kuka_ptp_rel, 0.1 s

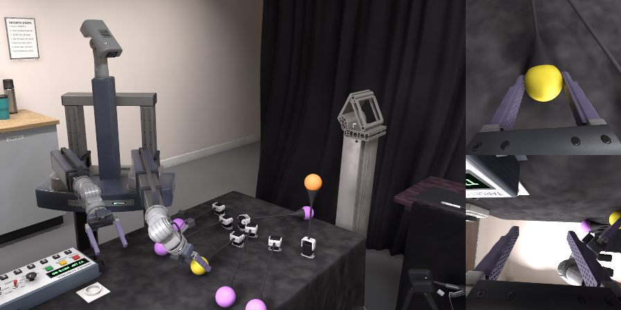R joints -30 10 21 1 -28 -1, 607 150 105, 76 45 -47, -50 86 1, 80. L joints 13 135 143 -36 -108 -57, 609 439 31, -43 47 -77, 64 76 11, 58. Torso joints 447. Camera 1839 472 793, -96 6 -29, 5 100 1

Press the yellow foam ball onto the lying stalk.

L: GRIP(80.0)
